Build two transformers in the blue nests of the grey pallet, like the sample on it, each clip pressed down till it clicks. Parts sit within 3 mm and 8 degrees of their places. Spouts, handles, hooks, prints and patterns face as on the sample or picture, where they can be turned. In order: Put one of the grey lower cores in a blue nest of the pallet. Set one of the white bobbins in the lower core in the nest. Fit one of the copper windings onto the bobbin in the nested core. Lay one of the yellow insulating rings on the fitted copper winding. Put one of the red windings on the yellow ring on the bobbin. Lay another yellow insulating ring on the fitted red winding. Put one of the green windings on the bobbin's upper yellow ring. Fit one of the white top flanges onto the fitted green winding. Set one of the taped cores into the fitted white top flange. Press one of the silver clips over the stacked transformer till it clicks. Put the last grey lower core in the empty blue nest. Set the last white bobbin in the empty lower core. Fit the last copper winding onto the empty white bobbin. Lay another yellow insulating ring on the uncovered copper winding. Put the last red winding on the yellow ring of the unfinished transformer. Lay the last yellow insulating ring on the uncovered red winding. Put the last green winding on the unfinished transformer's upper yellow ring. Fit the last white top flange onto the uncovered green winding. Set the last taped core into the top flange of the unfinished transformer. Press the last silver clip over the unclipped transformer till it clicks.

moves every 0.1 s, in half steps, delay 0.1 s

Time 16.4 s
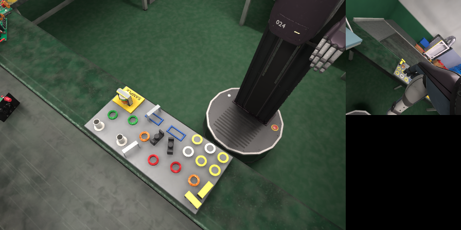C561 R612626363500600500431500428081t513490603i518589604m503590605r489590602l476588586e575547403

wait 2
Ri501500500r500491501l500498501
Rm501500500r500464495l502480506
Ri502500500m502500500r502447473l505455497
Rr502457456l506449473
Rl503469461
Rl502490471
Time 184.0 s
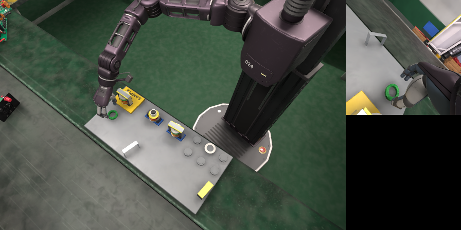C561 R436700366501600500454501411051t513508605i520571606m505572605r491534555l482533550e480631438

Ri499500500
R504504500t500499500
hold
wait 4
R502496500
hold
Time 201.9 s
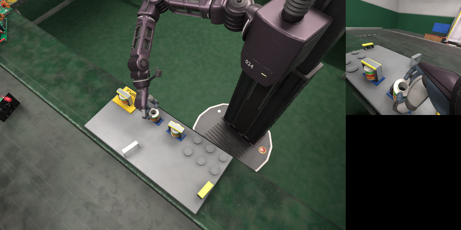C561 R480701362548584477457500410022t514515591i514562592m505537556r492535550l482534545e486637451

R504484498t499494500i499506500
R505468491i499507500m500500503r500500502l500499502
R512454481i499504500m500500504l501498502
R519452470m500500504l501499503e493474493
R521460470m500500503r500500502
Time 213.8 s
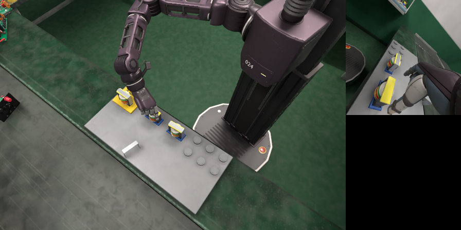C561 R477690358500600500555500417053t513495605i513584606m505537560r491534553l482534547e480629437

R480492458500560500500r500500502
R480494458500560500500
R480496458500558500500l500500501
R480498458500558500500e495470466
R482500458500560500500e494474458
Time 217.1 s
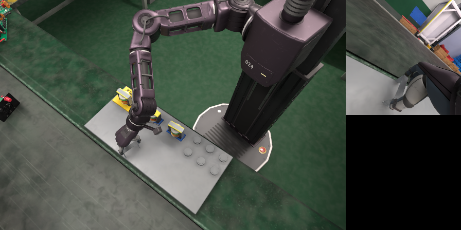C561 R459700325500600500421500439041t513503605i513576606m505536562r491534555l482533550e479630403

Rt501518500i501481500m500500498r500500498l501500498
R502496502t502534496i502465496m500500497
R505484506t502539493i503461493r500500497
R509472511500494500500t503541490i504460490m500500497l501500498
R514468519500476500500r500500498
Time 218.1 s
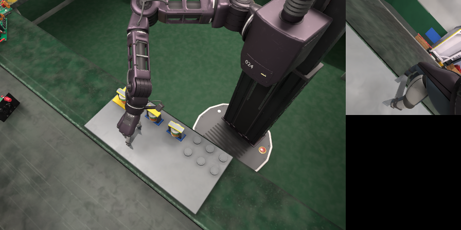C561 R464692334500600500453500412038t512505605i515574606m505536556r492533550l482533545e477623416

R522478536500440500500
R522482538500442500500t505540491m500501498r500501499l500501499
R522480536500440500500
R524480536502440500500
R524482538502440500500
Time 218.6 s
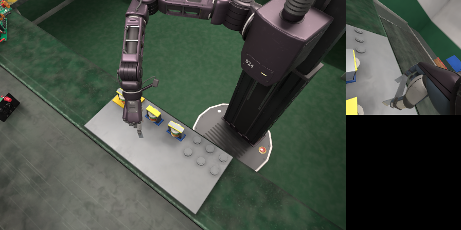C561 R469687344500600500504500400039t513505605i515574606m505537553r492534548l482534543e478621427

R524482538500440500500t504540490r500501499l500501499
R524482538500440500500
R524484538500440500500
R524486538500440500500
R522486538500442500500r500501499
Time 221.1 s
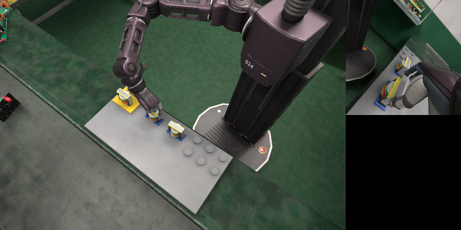C561 R480694362499600499577500436039t516505605i515574606m505537553r492536547l481535542e480630435

R502518500t502540490
R502514498
R502514500
R504518500
R502522500
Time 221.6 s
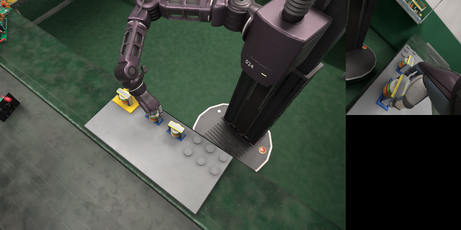C561 R480698362498600498577500436039t515504605i514573606m505537553r492536547l481535542e480632434

R502526500
R502526502t501542490
R500526502
R500524502
R500512502
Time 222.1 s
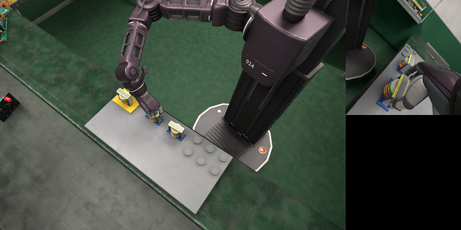C561 R480699362498600498577500436039t514503604i514572606m505537553r492536547l481535542e480633434

R500504502
R500500500502500500500
R502496500
hold
hold
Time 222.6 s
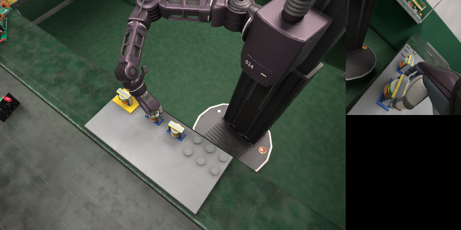C561 R480698362498600499577501436039t514504604i514573606m505537553r492536547l481535542e480633434

R502494500
R502492500
hold
hold
R502494500
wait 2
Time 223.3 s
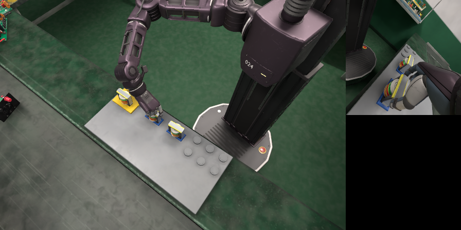C561 R480698362498600499577501436039t514504604i515573606m505537553r492536547l481535542e480632434

R502498500
R502500500
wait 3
Rt501522498i500480498
R502498500t500501500i500499500
Rt500498500i500502500
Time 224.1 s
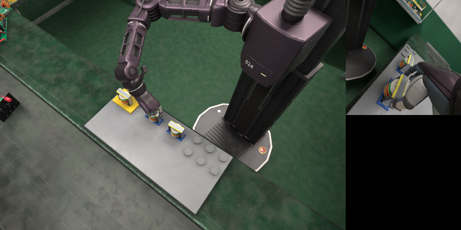C561 R479698362498600499577501436040t514503604i514574606m505537553r492536547l481535542e480633434

Rt500496500i501503500
R504498500t500491499i500508500m500499502r500500501l500500501
Rt500493500i499508500m500500505r500498505l501497503
Rt499497500i498503499m500500506r500499504l500499503
Rt499501501m500500505r500498504l501498505
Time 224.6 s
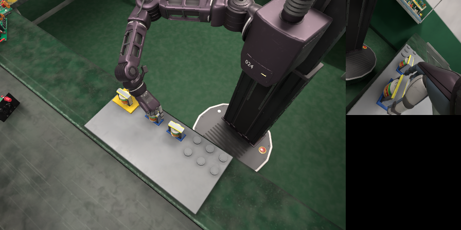C561 R480698362498600499577501436054t513494604i514583606m505537556r492534549l482534544e480633434

Rt499502500m500500504r500499504
Rt500502500m500500503l500500503
R502492500i500501500r500501503l500500502
R502478500r500500501
R502460500m500500501r500500501
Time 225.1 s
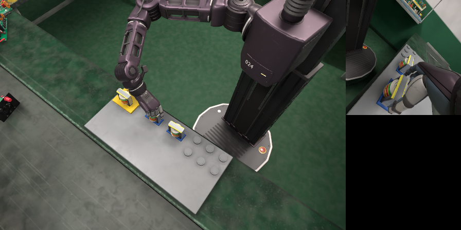C561 R480697362498600499577501436051t513497604i513582605m505537562r492534555l482533549e480632434

R502444500e501474510
R502432500e501468510
R502422500e503466508
R502424500
R502432500
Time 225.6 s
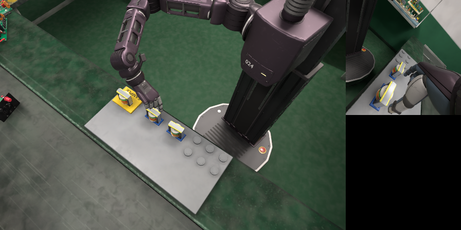C561 R479681362498600499577501436051t513497604i513582605m505537562r492534555l482533550e480626437

R502446500
R502464498
R502478498
hold
hold
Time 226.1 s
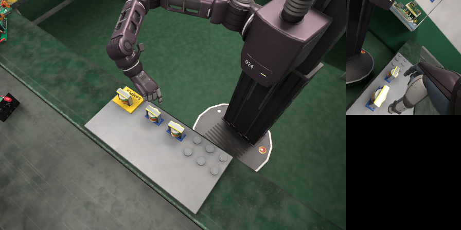C561 R479670362498600499577501436051t513497604i513582605m505537562r492534555l482533550e480622438

R504500500
hold
hold
hold
hold
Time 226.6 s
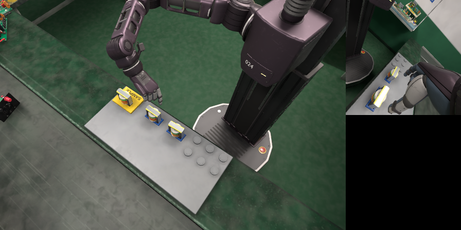C561 R480670362498600499577501436051t513497604i513582605m505537562r492534555l482533550e481622438

hold
hold
hold
hold
hold
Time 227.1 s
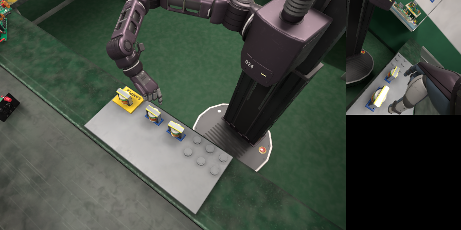C561 R480671362498600499577501436051t513497604i513582605m505537562r492534555l482533550e481622438

done
